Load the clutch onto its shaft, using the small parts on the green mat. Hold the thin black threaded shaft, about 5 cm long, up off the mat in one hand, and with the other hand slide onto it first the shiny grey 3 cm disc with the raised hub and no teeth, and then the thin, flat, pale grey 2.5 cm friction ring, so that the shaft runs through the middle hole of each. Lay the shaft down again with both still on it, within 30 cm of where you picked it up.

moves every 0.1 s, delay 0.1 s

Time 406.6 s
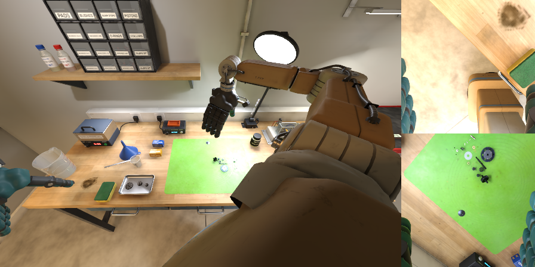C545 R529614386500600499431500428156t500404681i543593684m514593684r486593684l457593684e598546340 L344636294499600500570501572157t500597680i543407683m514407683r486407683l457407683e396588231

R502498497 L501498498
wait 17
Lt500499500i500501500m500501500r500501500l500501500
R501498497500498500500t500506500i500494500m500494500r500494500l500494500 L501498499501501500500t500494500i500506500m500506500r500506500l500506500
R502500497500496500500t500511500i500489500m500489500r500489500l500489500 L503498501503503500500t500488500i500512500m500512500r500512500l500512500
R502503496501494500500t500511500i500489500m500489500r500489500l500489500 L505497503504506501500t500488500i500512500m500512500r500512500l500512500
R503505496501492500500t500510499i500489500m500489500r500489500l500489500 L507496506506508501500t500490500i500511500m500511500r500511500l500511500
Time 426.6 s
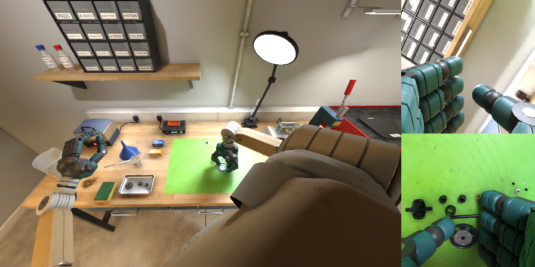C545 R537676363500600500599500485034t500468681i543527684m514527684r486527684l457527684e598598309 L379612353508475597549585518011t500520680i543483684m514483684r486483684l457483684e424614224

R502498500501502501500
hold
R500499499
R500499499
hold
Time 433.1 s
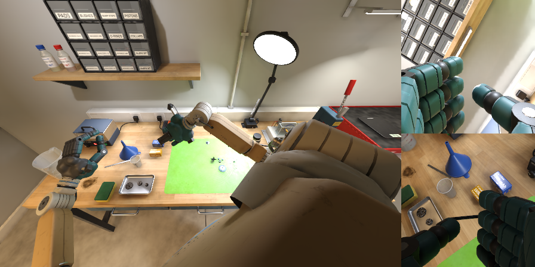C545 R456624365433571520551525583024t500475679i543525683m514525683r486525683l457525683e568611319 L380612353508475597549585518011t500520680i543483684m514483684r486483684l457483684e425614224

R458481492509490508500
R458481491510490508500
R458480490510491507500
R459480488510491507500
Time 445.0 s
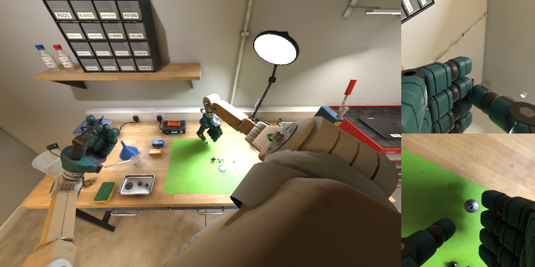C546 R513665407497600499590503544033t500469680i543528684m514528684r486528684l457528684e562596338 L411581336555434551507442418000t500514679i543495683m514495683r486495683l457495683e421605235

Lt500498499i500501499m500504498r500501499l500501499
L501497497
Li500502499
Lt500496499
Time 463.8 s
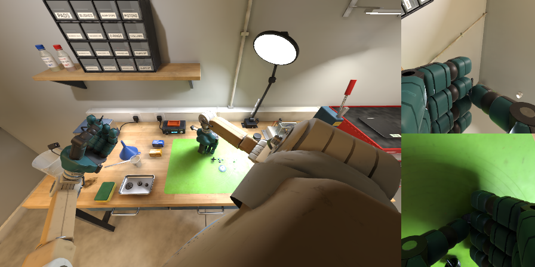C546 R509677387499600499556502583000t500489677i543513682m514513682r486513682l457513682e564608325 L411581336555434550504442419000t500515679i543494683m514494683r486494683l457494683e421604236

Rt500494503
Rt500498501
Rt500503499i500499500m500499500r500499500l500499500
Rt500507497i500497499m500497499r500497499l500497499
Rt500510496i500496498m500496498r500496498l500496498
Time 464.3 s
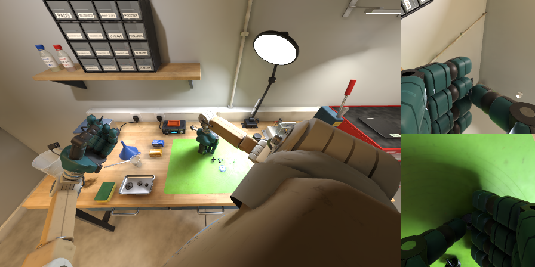C545 R509677387499600499556502583004t500485679i543515683m514515683r486515683l457515683e564608325 L411581336555434550504442419000t500515679i543494683m514494683r486494683l457494683e421604236

Rt500498501i500500501m500500501r500500501l500500501
Rt500497502i500501501m500501501r500501501l500501501
Rt500498501i500501500m500501500r500501500l500501500
Rt500499501
R500497498501500499500t500498501
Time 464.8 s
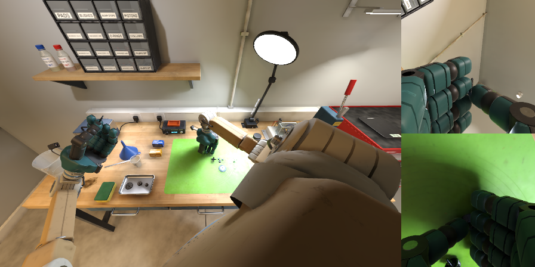C545 R509677387499600499556501583001t500487679i543514683m514514683r486514683l457514683e564608325 L411581336555434550504442419000t500515679i543494683m514494683r486494683l457494683e421604236

Rt500491501i500505501m500505501r500505501l500505501
R500497498t500491501i500506501m500506501r500506501l500506501
hold
hold
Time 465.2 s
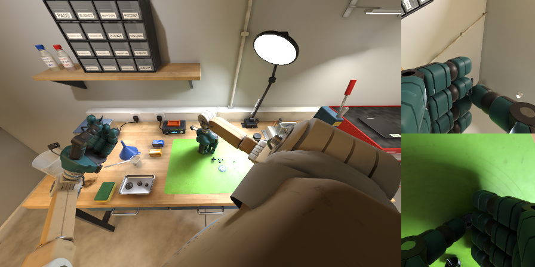C545 R509676387500600500556500583010t500482680i543517683m514517683r486517683l457517683e564608325 L411581336555434550504442419000t500515679i543494683m514494683r486494683l457494683e421604236

hold
hold
R501498499
R502498500t500501500
Rt500503499i500498500m500498500r500498500l500498500
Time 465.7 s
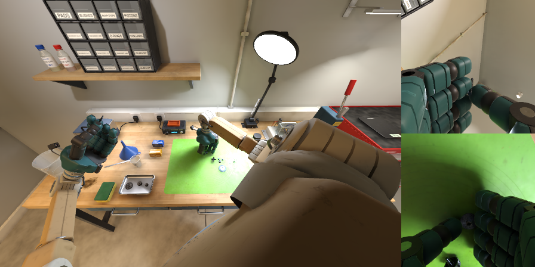C545 R510676387500600500556500583016t500478680i543520684m514520684r486520684l457520684e564608325 L411581336555434550504442419000t500515679i543494683m514494683r486494683l457494683e421604236

Rt500502500
Rt500504498i500498499m500498499r500498499l500498499
Rt500501500i500499500m500499500r500499500l500499500
Rt500500501
Rt500499501
Rt500501500i500498500m500498500r500498500l500498500
Rt500503499
Rt500502500
R500499499t500504499
Rt500500501
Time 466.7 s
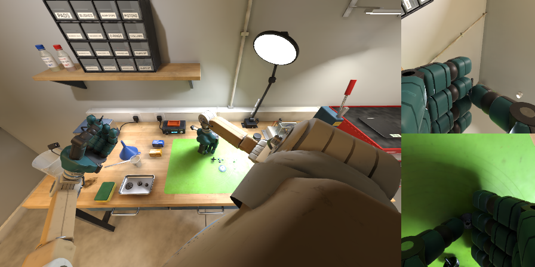C545 R510676388500600500556500583009t500481680i543516683m514516683r486516683l457516683e564608325 L411581336555434550504442419000t500515679i543494683m514494683r486494683l457494683e421604236

hold
Rt500499500
Rt500499500
R501498498
Rt500501500i500498500m500498500r500498500l500498500
Rt500503499i500499500m500499500r500499500l500499500
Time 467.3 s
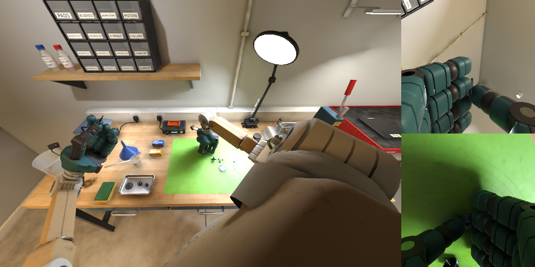C545 R510677388500600500556500583008t500482680i543516683m514516683r486516683l457516683e564608325 L411581336555434550504442419000t500515679i543494683m514494683r486494683l457494683e421604236

Rt500508497i500497499m500497499r500497499l500497499
Rt500512495i500496498m500496498r500496498l500496498
Rt500499501i500499500m500499500r500499500l500499500
Rt500499500
Rt500494502
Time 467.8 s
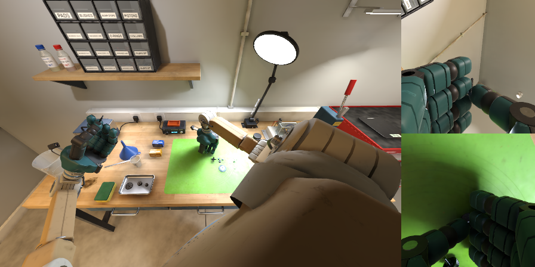C545 R510677388500600500556500583000t500489678i543512682m514512682r486512682l457512682e564608325 L411581336555434550504442419000t500515679i543494683m514494683r486494683l457494683e421604236

Rt500496502m500501501
hold
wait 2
R500499498
hold
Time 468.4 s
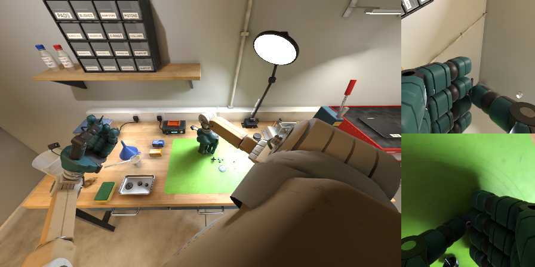C545 R510677388500600500556500583004t500483680i543514683m514514683r486514683l457514683e564608325 L411581336555434550504442419000t500515679i543494683m514494683r486494683l457494683e421604236

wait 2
R500499498501500500500
Rt500502500i500498500m500498500r500498500l500498500
Rt500505500i500495500m500495500r500495500l500495500
R500499499
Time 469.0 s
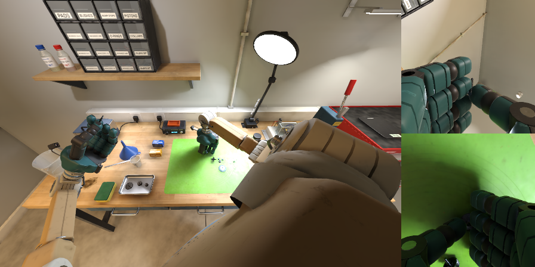C545 R510677387500600500556500583002t500484680i543513683m514513683r486513683l457513683e565608325 L411581336555434550504442419000t500515679i543494683m514494683r486494683l457494683e421604236

Rt500505500i500496500m500496500r500496500l500496500
Rt500502499i500500499m500500499r500500499l500500499
hold
Rt500504499i500499500m500499500r500499500l500499500
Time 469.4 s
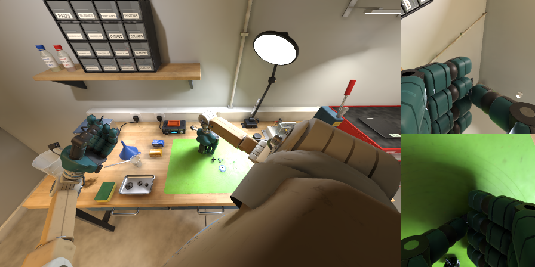C545 R510677388500600500556500583000t500486681i543510683m514510683r486510683l457510683e565608325 L411581336555434550504442419000t500515679i543494683m514494683r486494683l457494683e421604236

Rt500503499
hold
Ri500499500m500499500r500499500l500499500
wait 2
R500499498
R500498498
R501497499
R501496499
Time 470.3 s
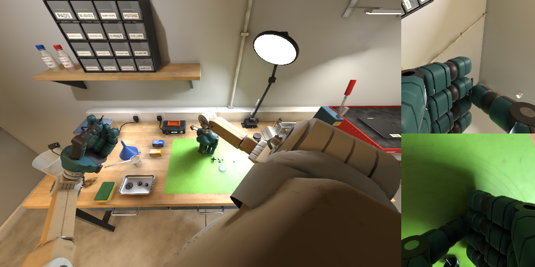C545 R510676388500600500556500583000t500487680i543509683m514509683r486509683l457509683e564608325 L411581336555434550504442419000t500515679i543494683m514494683r486494683l457494683e421604236

R500495498
R500494498
hold
hold
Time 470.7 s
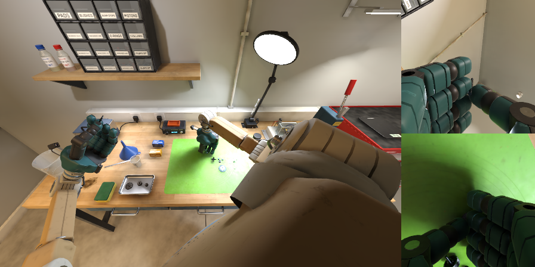C546 R510675387500600500556500583000t500488680i543509683m514509683r486509683l457509683e565607325 L411581336555434550504442419000t500515679i543494683m514494683r486494683l457494683e421604236

hold
Ri500501500m500501500r500501500l500501500
Rt500495500i500505500m500505500r500505500l500505500
Rt500490500i500510500m500510500r500510500l500510500
Rt500489501i500510500m500510500r500510500l500510500
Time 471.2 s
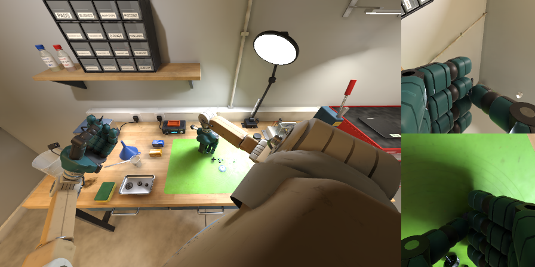C546 R510675387500600500556500583000t500487680i543511683m514511683r486511683l457511683e565607325 L411581336555434550504442419000t500515679i543494683m514494683r486494683l457494683e421604236

hold
hold
Rt500497500
hold
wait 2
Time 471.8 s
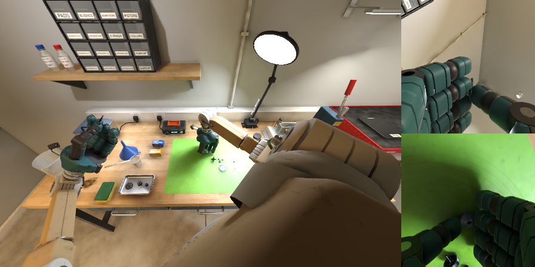C545 R510675387500600500556500583017t500477680i543520683m514520683r486520683l457520683e565607325 L411581336555434550504442419000t500515679i543494683m514494683r486494683l457494683e421604236

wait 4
R501499499500500502500t500502500
R502500499500500503500t500505498i500498499m500498499r500498499l500498499
R503500499500500502500t500502500i500499500m500499500r500499500l500499500
R501500499t500505498i500498499m500498499r500498499l500498499
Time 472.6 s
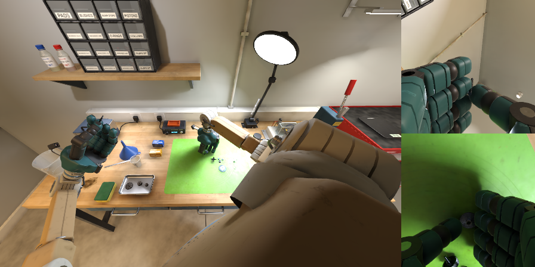C545 R510676388497600500556501583015t500479680i543519683m514519683r486519683l457519683e567607325 L411581336555434550504442419000t500515679i543494683m514494683r486494683l457494683e421604236

R501500499t500508497i500496499m500496499r500496499l500496499
Rt500499501i500499501m500499501r500499501l500499501
Rt500500501i500501500m500501500r500501500l500501500
Rt500496502i500501501m500501501r500501501l500501501
hold
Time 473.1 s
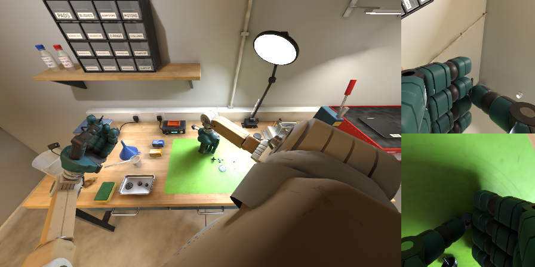C546 R510676388497600500556502583011t500481680i543518683m514518683r486518683l457518683e567607325 L411581336555434550504442419000t500515679i543494683m514494683r486494683l457494683e421604236

hold
hold
hold
R500499498
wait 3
R500500498l500501500
hold
hold
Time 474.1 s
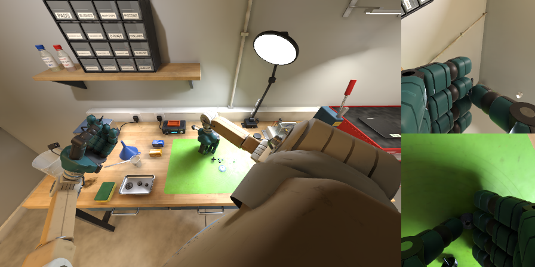C545 R510677388497600500556501583013t500479680i543518684m514518684r486518684l457518684e567607325 L411581336555434550504442419000t500515679i543494683m514494683r486494683l457494683e421604236

hold
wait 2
R500500499498500499500
R499499499497500497500
R499498499498500497500
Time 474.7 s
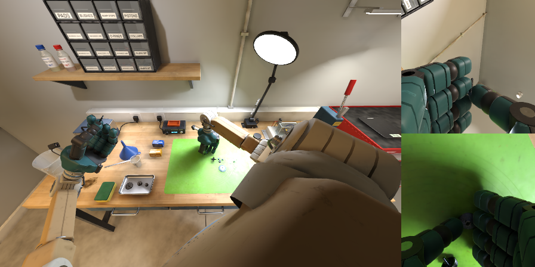C545 R510677388499600499555502583013t500479680i543518684m514518684r486518684l457518684e565607326 L411581336555434550504442419000t500515679i543494683m514494683r486494683l457494683e421604236

R499497499
Ri500501500
R500498498
hold
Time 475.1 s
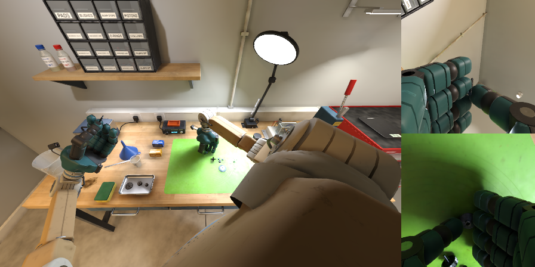C545 R510676388501600497556502583013t500479680i543518684m514518684r486518684l457518684e563607327 L411581336555434550504442419000t500515679i543494683m514494683r486494683l457494683e421604236

hold
hold
hold
hold
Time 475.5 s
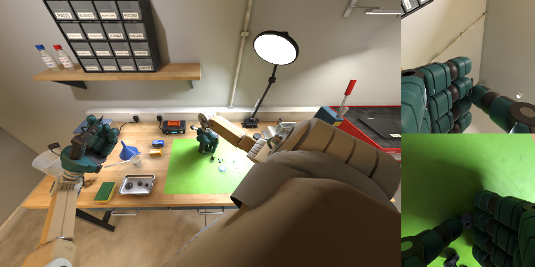C545 R510676388501600497556502583013t500479680i543518684m514518684r486518684l457518684e563607326 L411581336555434550504442419000t500515679i543494683m514494683r486494683l457494683e421604236

hold
R500499499
hold
hold
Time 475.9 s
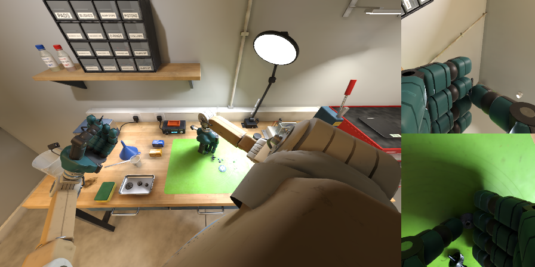C545 R510676388501600497556502583013t500479680i543518684m514518684r486518684l457518684e563607327 L411581336555434550504442419000t500515679i543494683m514494683r486494683l457494683e421604236

hold
hold
hold
hold
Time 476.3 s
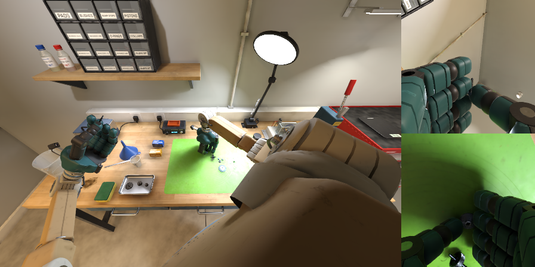C545 R510676388501600497556502583013t500479680i543518684m514518684r486518684l457518684e563607327 L411581336555434550504442419000t500515679i543494683m514494683r486494683l457494683e421604236

hold
hold
Ri500502500
hold
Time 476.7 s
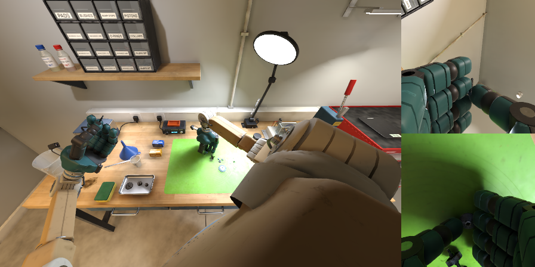C545 R510676388501600497556502583013t500479680i543518684m514518684r486518684l457518684e563607327 L411581336555434550504442419000t500515679i543494683m514494683r486494683l457494683e421604236

hold
hold
hold
hold
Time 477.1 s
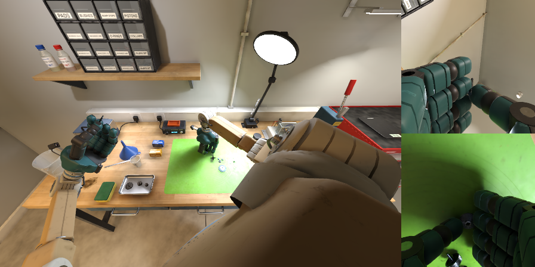C545 R510677388501600497556502583013t500479680i543518683m514518683r486518683l457518683e563607327 L411581336555434550504442419000t500515679i543494683m514494683r486494683l457494683e421604236

hold
hold
hold
hold
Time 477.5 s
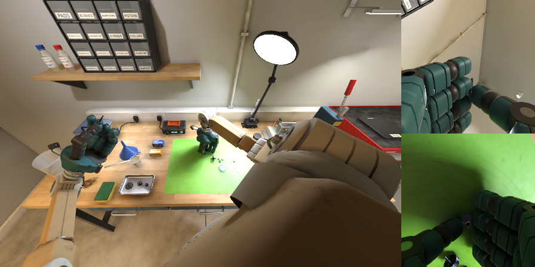C545 R510677388501600497556502583013t500479680i543518683m514518683r486518683l457518683e563607327 L411581336555434550504442419000t500515679i543494683m514494683r486494683l457494683e421604236

hold
hold
hold
hold
